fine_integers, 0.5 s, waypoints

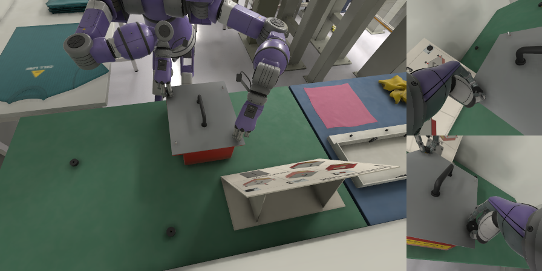R 371 82 123, 0 0 -100, 100 0 0, 14, tips 9 33 123, 28 63 125, 4 61 124, -10 44 55. L 557 376 122, 0 0 -100, -94 35 0, 16, tips 28 -29 123, 21 -63 125, 6 -57 124, -10 -43 56. Base. Camera 965 264 731, -54 -2 -84, -8 100 2
37137,8172,12258,22182,22207,21,1428,900,3250,12285,2832,6295,12519,386,6061,12365,-985,4351,5539,55732,37590,12247,-17937,25763,-34,1606,2774,-2884,12339,2072,-6263,12523,554,-5717,12373,-993,-4270,5592,0,0,0

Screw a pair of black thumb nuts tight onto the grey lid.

37141,8172,12257,22181,22207,14,0,2989,7231,10036,1938,3552,11212,502,4773,11837,-983,4354,5531,55741,37568,12248,-17431,26091,-36,99,1273,-6811,10348,1978,-3831,11467,496,-4396,11586,-991,-4254,5608,-8,-9,1
